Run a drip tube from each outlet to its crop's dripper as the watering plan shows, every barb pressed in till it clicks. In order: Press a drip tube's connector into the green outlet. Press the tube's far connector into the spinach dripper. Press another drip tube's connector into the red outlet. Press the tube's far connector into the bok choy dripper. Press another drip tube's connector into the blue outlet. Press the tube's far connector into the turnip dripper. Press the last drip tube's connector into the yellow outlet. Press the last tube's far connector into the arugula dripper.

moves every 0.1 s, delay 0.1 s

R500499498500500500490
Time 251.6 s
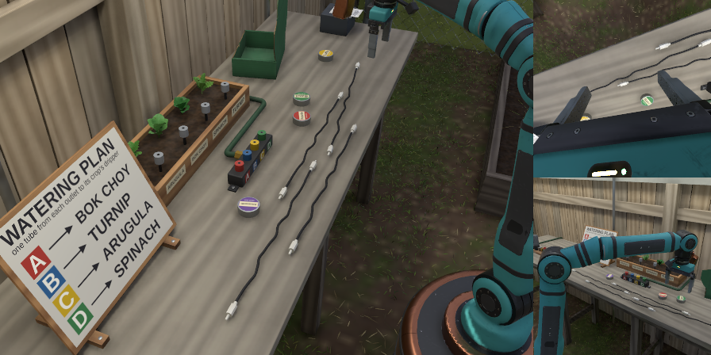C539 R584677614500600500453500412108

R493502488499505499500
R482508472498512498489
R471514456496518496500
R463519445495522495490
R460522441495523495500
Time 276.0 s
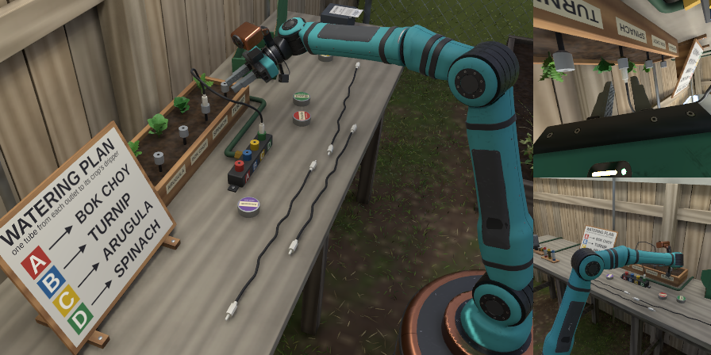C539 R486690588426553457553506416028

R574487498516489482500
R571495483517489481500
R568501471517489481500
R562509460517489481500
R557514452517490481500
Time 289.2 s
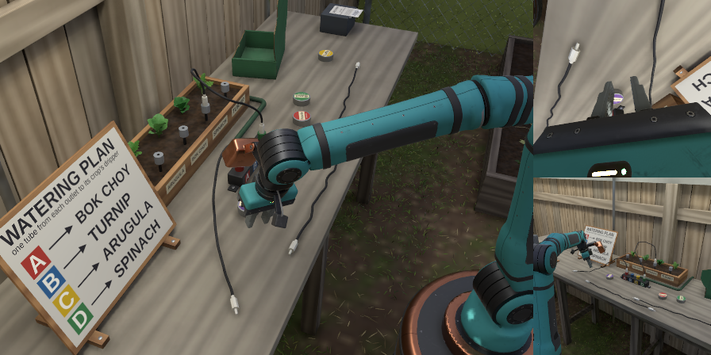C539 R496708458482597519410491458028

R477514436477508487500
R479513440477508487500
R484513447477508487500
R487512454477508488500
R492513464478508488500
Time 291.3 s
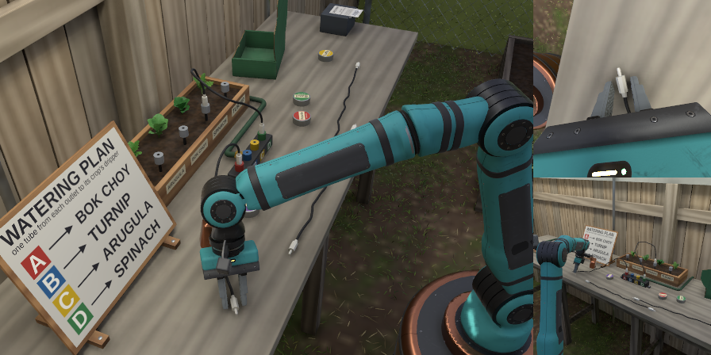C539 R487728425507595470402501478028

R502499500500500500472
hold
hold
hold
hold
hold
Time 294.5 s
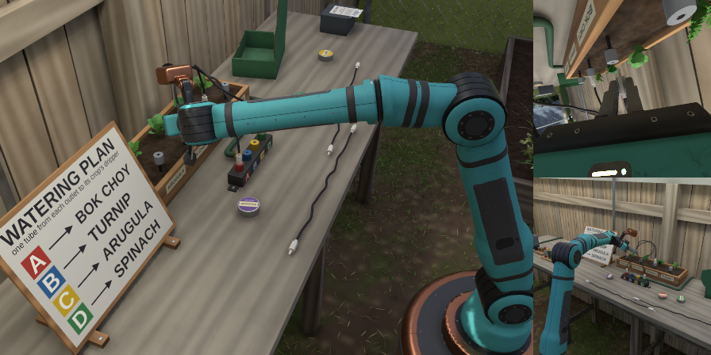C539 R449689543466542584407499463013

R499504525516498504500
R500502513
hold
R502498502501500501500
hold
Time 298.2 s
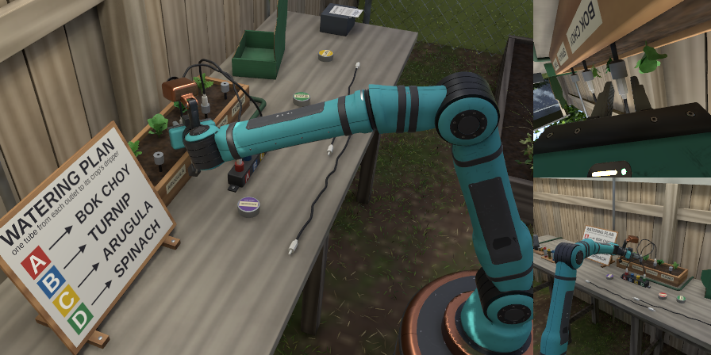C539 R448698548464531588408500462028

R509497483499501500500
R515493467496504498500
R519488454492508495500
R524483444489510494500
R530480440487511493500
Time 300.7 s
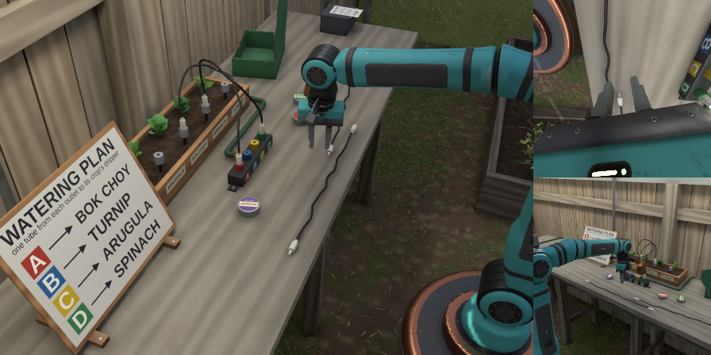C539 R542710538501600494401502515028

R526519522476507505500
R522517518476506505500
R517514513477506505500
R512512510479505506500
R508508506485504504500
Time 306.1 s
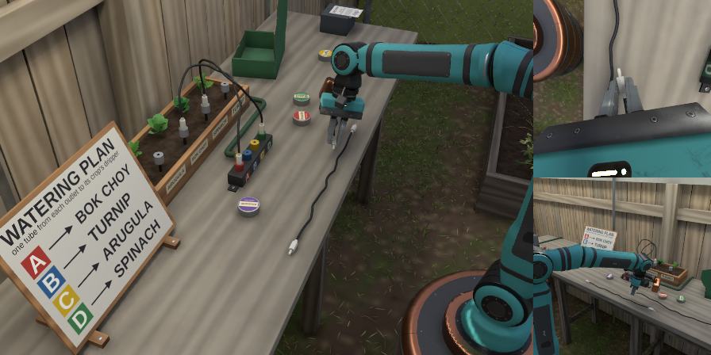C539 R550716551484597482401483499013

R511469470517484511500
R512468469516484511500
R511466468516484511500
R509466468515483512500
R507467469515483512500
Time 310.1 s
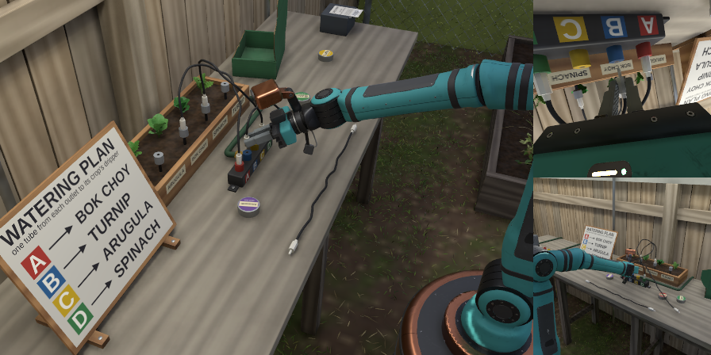C539 R490707539409542498503500400013

R501511499
R501510499
R501510499
R501512499
R501512499
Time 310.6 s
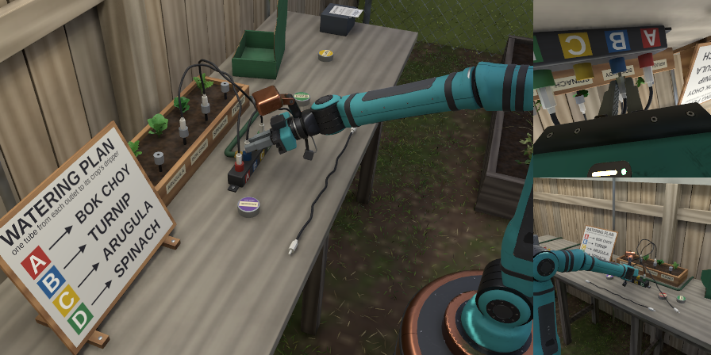C539 R490711539408540498502500400013

R501512499
hold
R500508499
hold
hold
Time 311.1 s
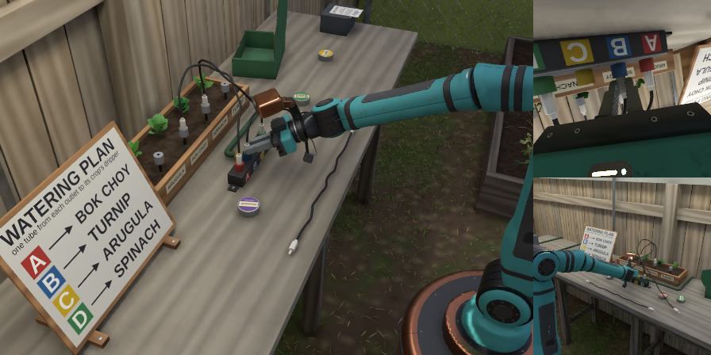C539 R490712539408540498502500400013

hold
hold
hold
hold
hold
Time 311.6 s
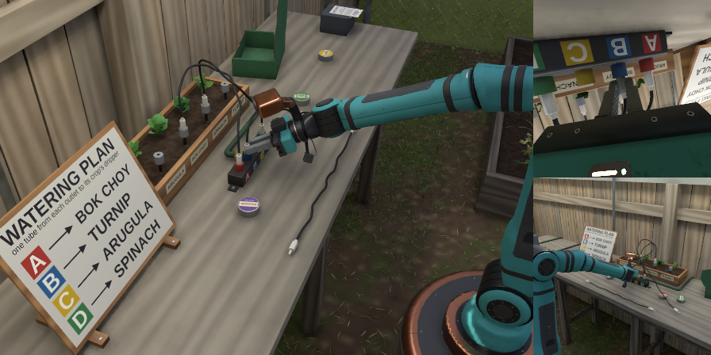C539 R490712539408540498502500400013

hold
hold
hold
R501504499
R501501499500500498515
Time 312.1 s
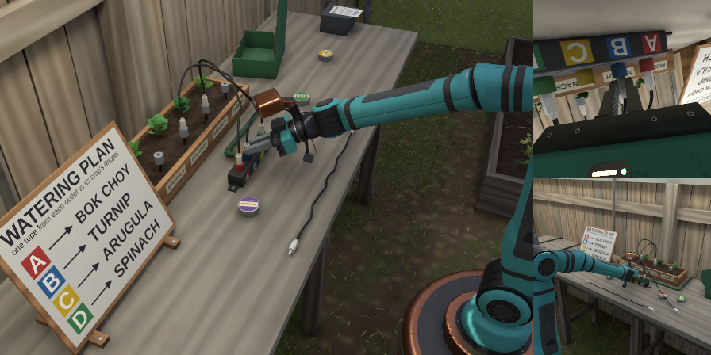C539 R490712539408540498502500400013

R501500499
hold
hold
hold
hold
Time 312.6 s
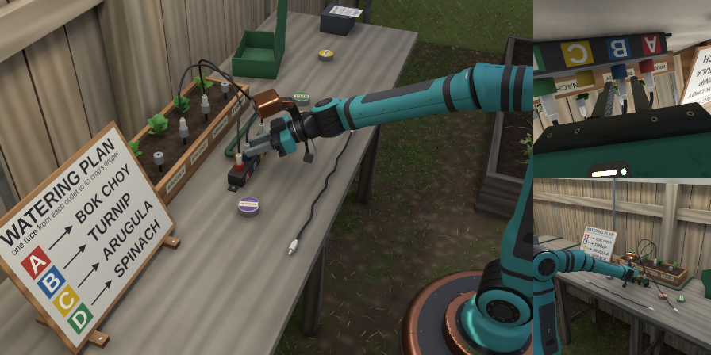C539 R490713539409541498502500400028

hold
hold
hold
R500498500
hold
hold
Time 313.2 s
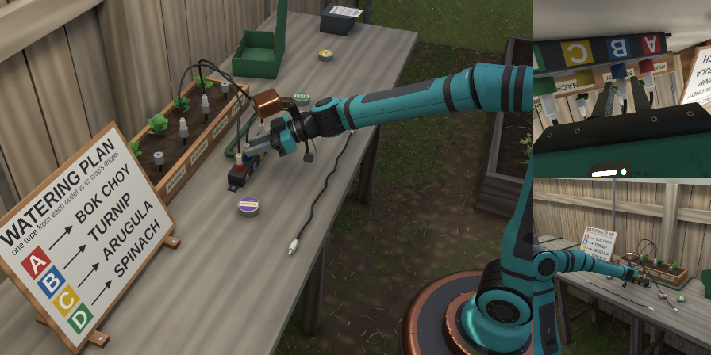C539 R490712539409541498502500400028

R501498500
hold
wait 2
R510499500
R519498500501499499500
R531494497503496494500
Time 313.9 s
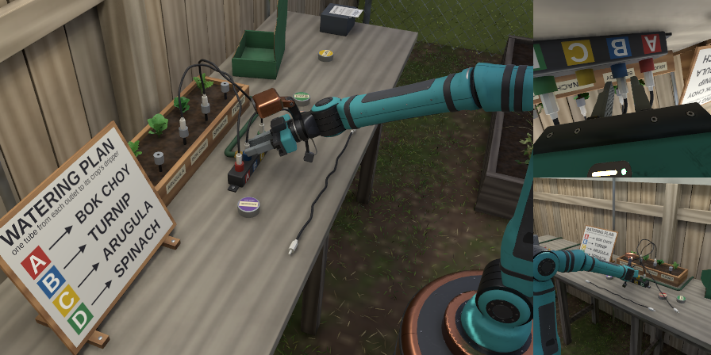C539 R493712539409542497503500400028

R539490494505493489500
R548485493507491483500
R556481495508490480500
R560480503508490478500
R561481514508490476500
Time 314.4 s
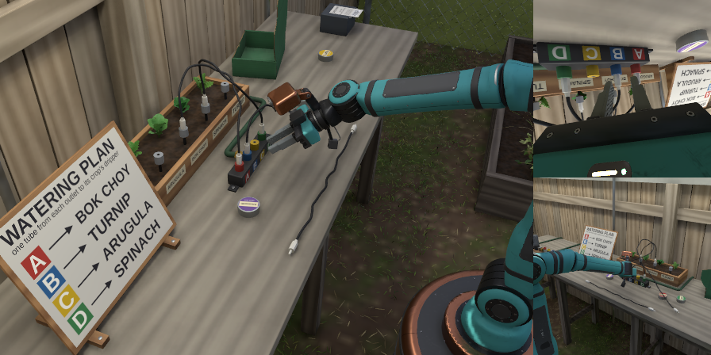C539 R510707537419559492515507401028

R558484527508490475500
R554488539508491475500
R550493550508491475500
R545498558508492475500
R541502565508492475500
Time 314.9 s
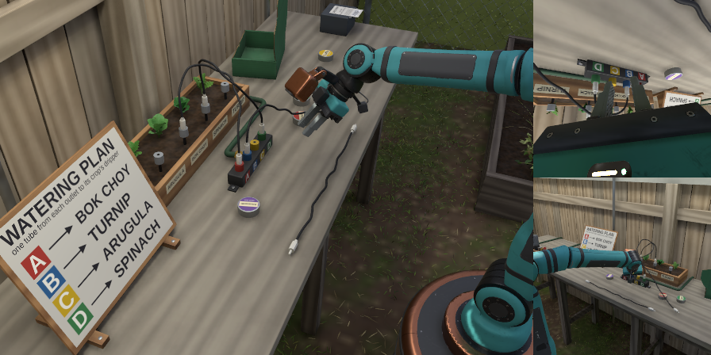C539 R531703552444582491530510405028

R538506569508493475500
R535510571509493475500
R533513571509493475500
R532515569509493476500
R530516566509493476500
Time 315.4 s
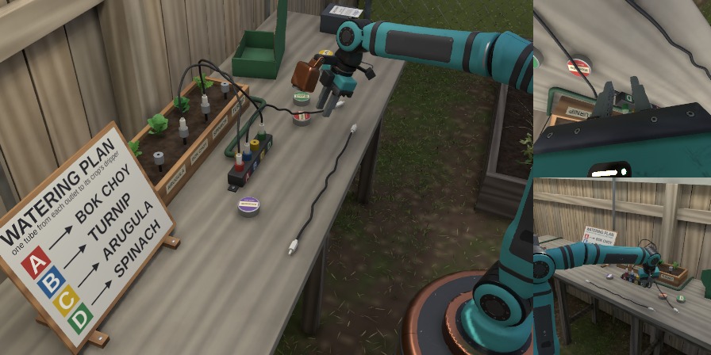C539 R546707581477597498543508410028

R529516560510493476500
R526516554510493475500
R524516545510493475500
R521515538510493476500
R517515528511493477500
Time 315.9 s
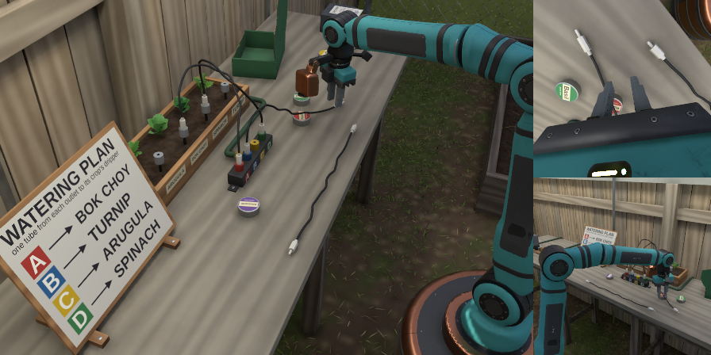C539 R556714601509599509553503415028

R513513520510493479500
R508509511508495484500
hold
hold
hold
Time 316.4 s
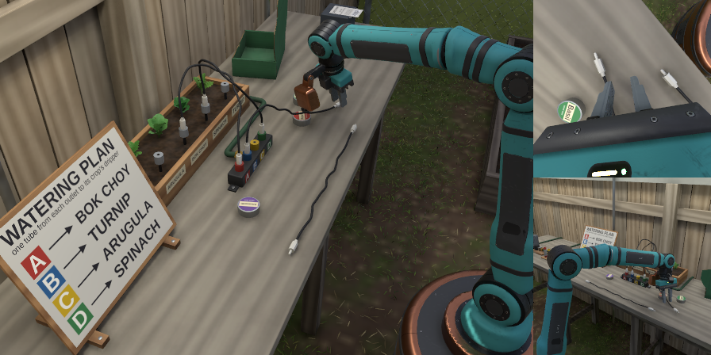C539 R559717605525595518558500418028

hold
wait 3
R501500498
hold
hold
R500499499
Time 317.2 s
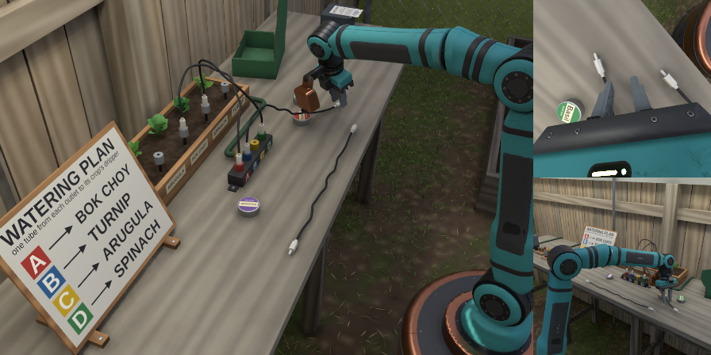C539 R559717605525595518558500418028

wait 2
R500501511500497500500
R501503523500494500500
R501506534500492500500
R502508536500492500500
R502512528500494500500
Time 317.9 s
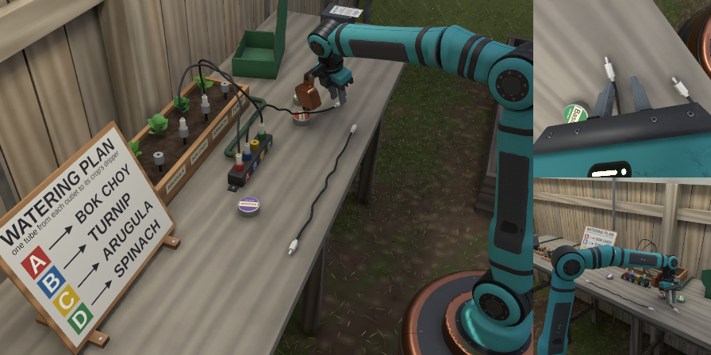C539 R559720615524595520564500423028

R503516517
R504519508
R503519503
R503515501
R503511500
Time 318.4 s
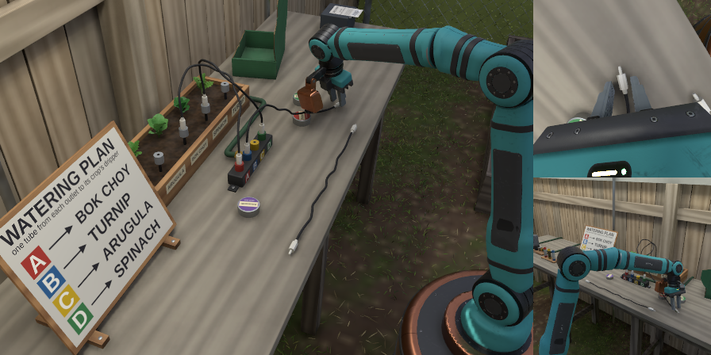C539 R560726618523595520566500425028

R502506500
hold
hold
R500499499500500500472
hold
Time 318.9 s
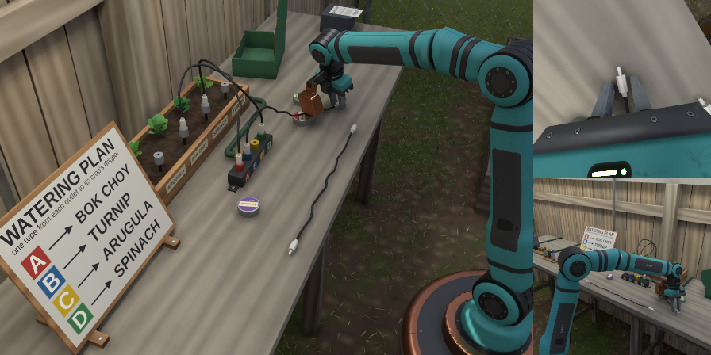C539 R560728619523595520566500425016

hold
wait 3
R501493499
R500487498500500501500
R495481496496502506500
R487478494492503512500
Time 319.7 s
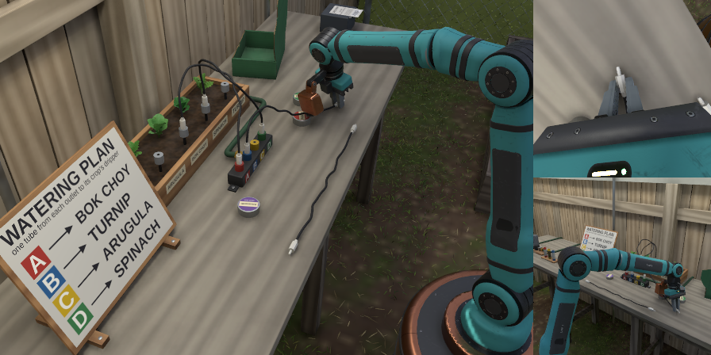C539 R560726618522596519565500424013

R476476491488504518500
R467475489486505521500
R458473486485505522500
R451472485485505522500
R446471485485504522500
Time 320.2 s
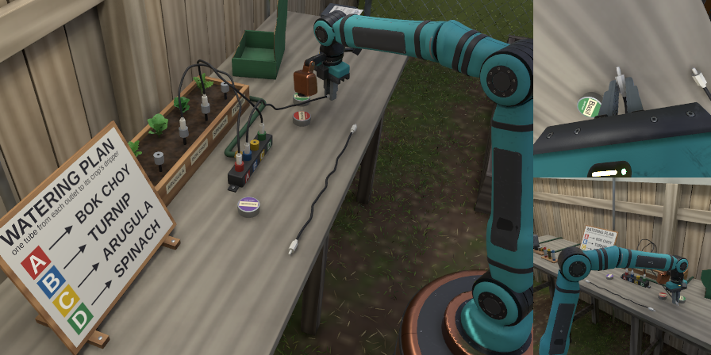C539 R549717615500600503560503420013

R442471486485504523500
R438471487485504523500
R435470487486504523500
R432470488486504523500
R431471488486504523500
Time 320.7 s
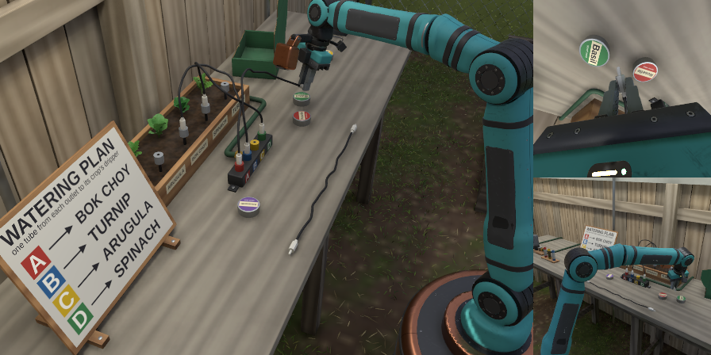C539 R526706610470594485555504416013

R431473489486505523500
R431474489486505524500
R432475490486505524500
R433476491486504524500
R436479491486504524500
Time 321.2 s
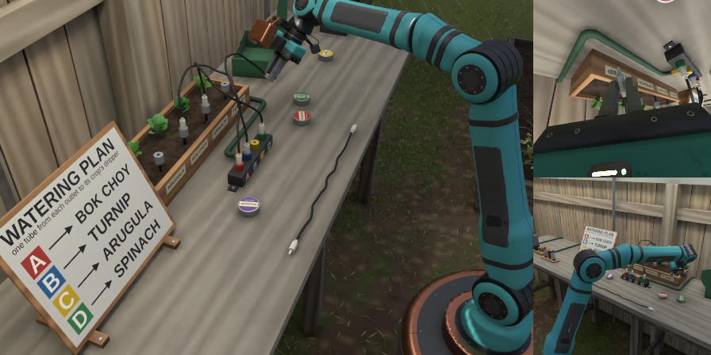C539 R499696607442577472548504412013

R440481491486505524500
R446484491486505524500
R453487492487505524500
R463493494487505523500
R474497496488505521500
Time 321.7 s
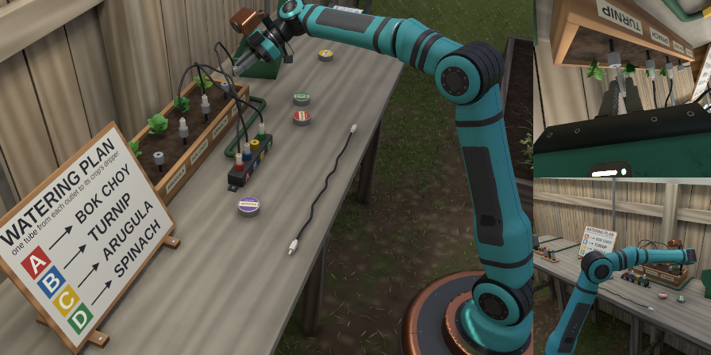C539 R475690604419546464541502409013

R485499497491504516500
hold
hold
hold
hold
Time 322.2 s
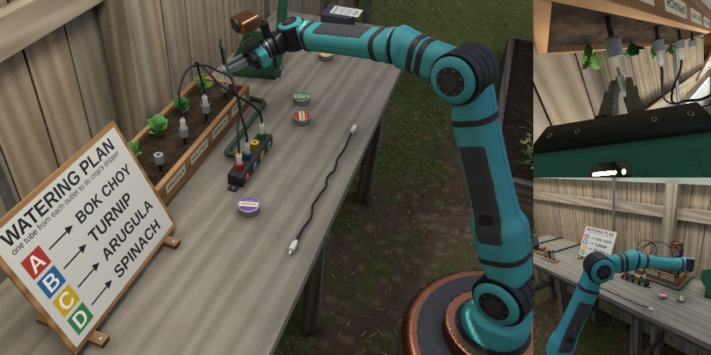C539 R472690604412531464538500407013

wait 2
R500504498
R501509498
R501512498
R501512498
R500511499
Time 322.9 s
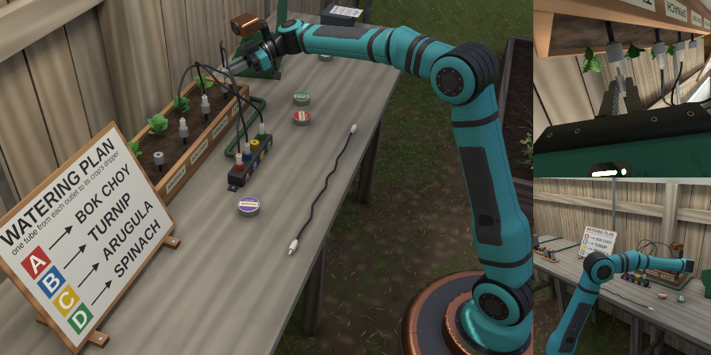C539 R472693604412531464538500408013

R500510499
R500511499
R500512499
R500512499
R500513499
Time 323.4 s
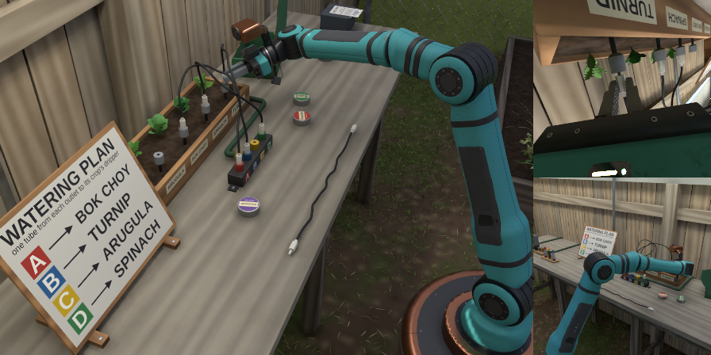C539 R472696604412530464538501407013

hold
hold
hold
R500504498
R500501498501500498515
R500500498
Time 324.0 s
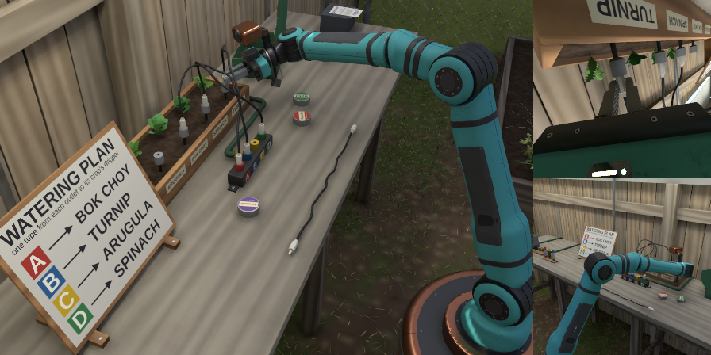C539 R472697604412530464538500407017

hold
hold
hold
hold
hold
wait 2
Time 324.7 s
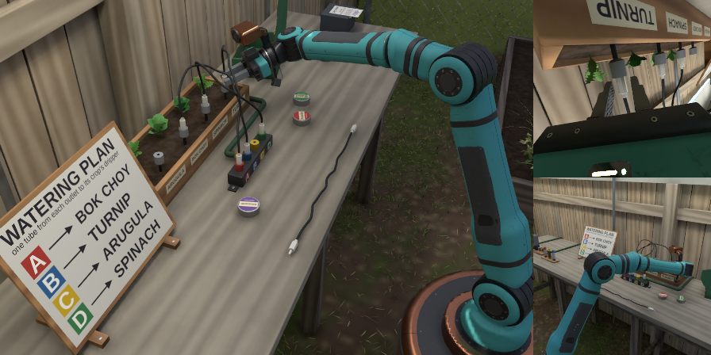C539 R472697603412531464538500407028

R501498499
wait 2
R508498502
R516497505501499499500
R525495508504496495500
R530492508508493490500
R534488505512491486500
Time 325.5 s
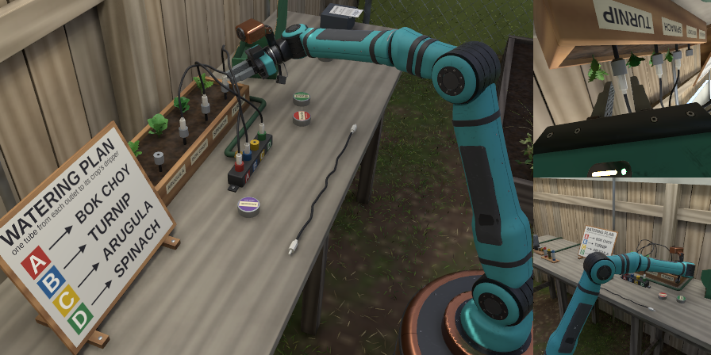C539 R479696606416538462542502409028

R538486502515490483500
R543485499516490482500
R547487496516489482500
R550492492516490482500
R553496488516490482500
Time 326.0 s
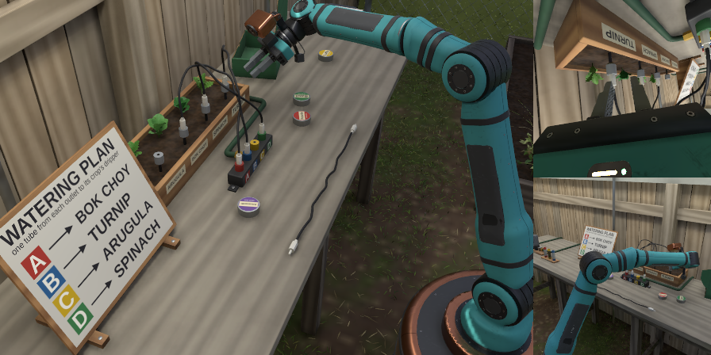C539 R494692606431562462554509416028

R556501483516490482500
R557506480517490482500
R559511478517490482500
R559516475517491481500
R560519474517491481500
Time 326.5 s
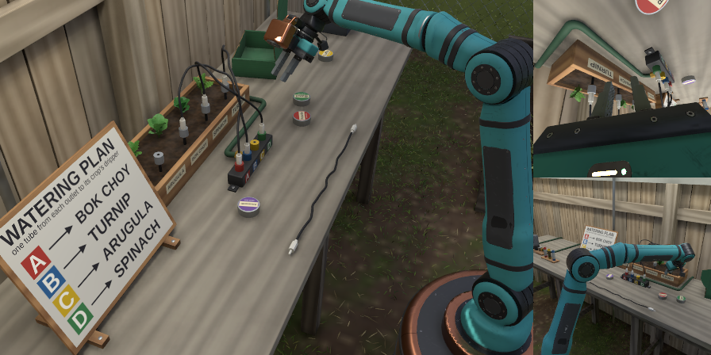C539 R516695599453583471567512426028

R559522473518491482500
R559523473518491482500
R558524474518491482500
R556524475518492482500
R553523476518492483500
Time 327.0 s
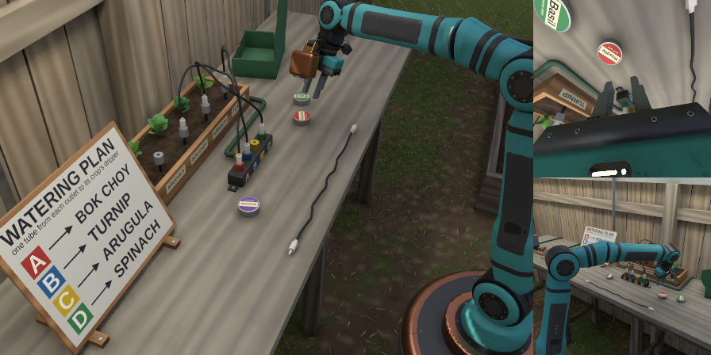C539 R539704589477597488577511437028

R550521479519492483500
R547519481519491483500
R543517484519491484500
R539516486519491484500
R534513489519491484500
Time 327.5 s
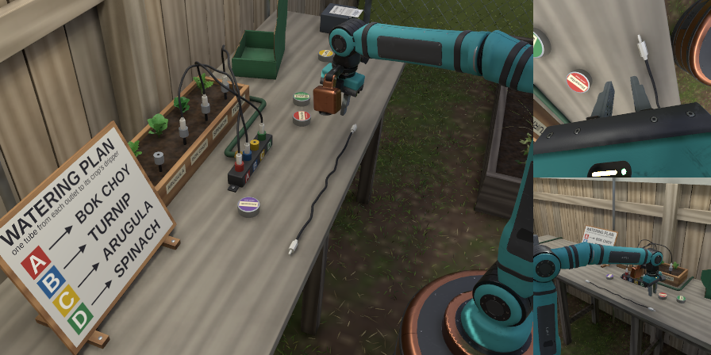C539 R559713581501599515587507450028

R528511492519492484500
R521510495519492485500
R516510498518492487500
R510507499513494491500
hold
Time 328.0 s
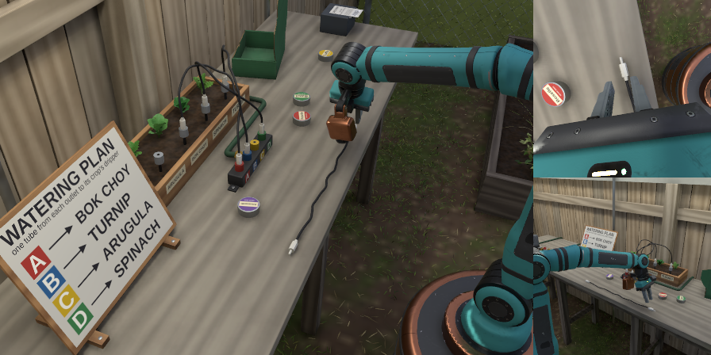C539 R566717580516591538592501461028

hold
hold
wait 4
R501500500
hold
hold
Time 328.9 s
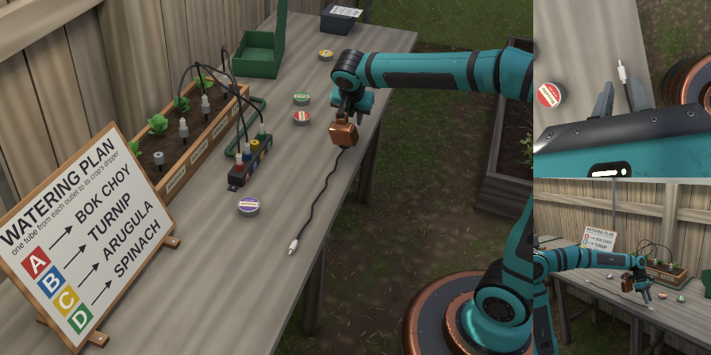C539 R566718580516591539592500461028

hold
R501499499
hold
R501500500
R503509505500499500500
R506519510500498500500
R507525512
R506525510
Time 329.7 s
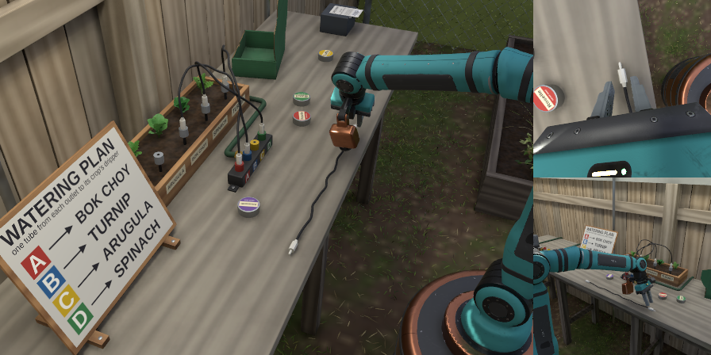C539 R567723583516591539593500462028

R504519507
R502513503
R501507501
hold
hold
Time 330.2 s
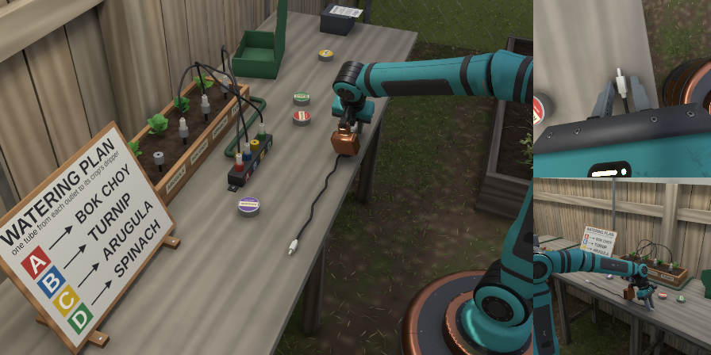C539 R568728584516591539593500463028

R501499500500500500472
hold
hold
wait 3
R500493499
R500488499499501501500
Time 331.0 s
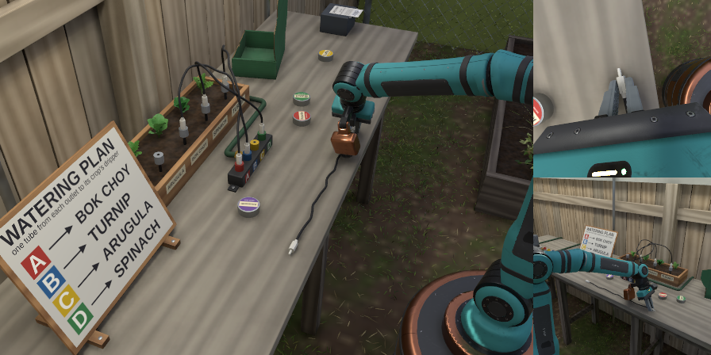C539 R568728585516591539593500463013

R497484499496504505500
R494483498491508509500
R490484497488511513500
R485483495486513515500
R482483492485513516500
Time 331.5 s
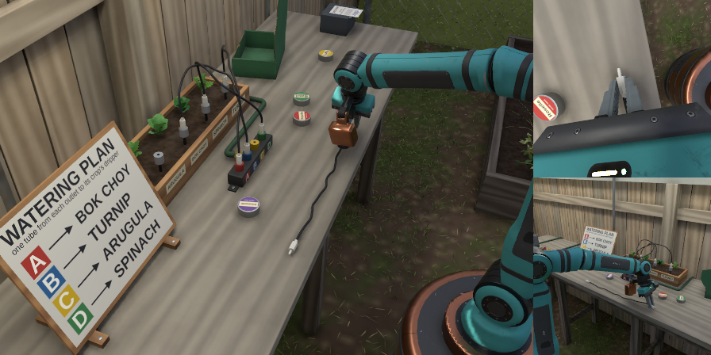C539 R566723584510595530589505455013

R478482489485513517500
R475482485486513517500
R473482481486513517500
R471482477487513518500
R469482474487513518500
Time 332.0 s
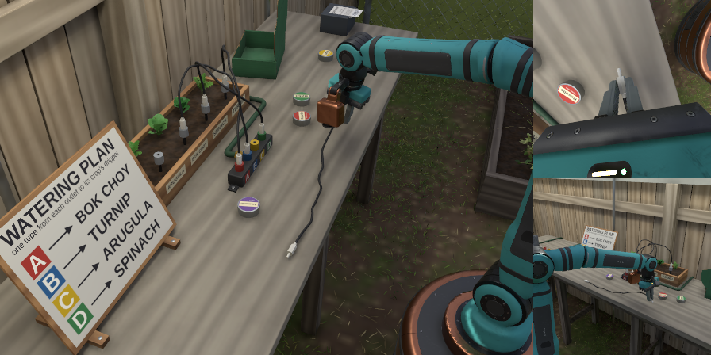C539 R557716579491599510577513437013

R467482470487513519500
R465483467487513519500
R463484464487513519500
R461485463487513519500
R460486463487513519500
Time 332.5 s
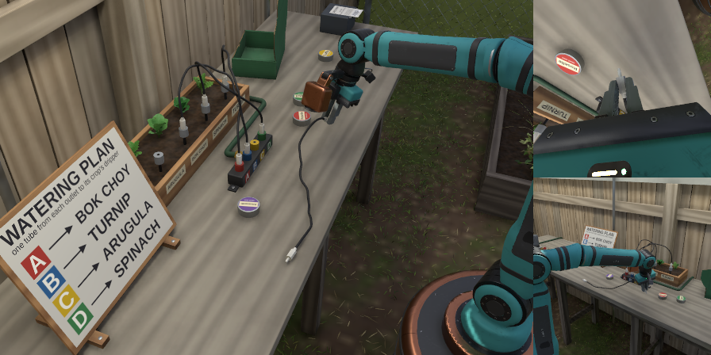C539 R543710568468595497560518422013

R459487463488513519500
R458488465488514519500
R456489467489514520500
R455491471489514520500
R455493476489514520500
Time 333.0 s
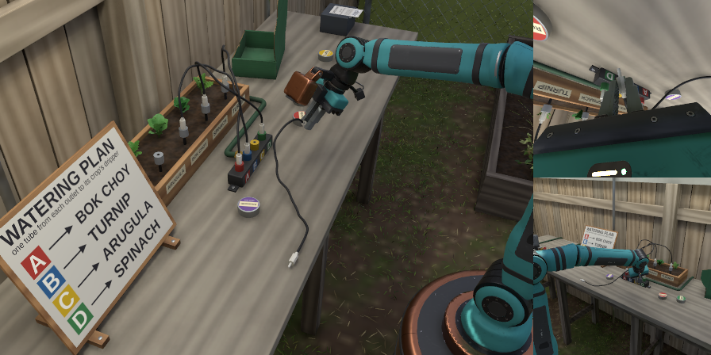C539 R526705554444582491539518410013

R455494481489514519500
R456495486490515519500
R457497491490515519500
R459497496491515520500
R463499501491515520500
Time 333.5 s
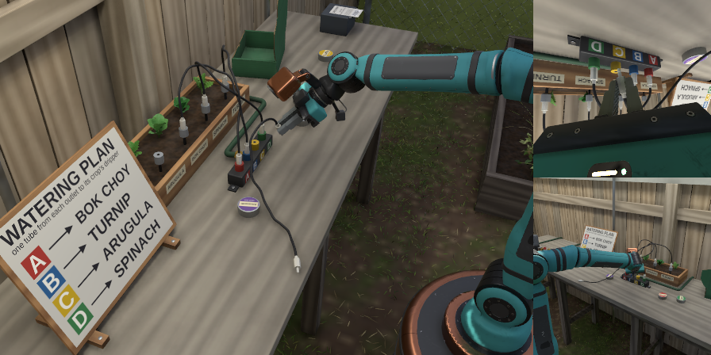C539 R508703548424564494517511402013

R467501504491516519500
R473503506492515517500
R479505507493513515500
R487504506496509510500
R494502503
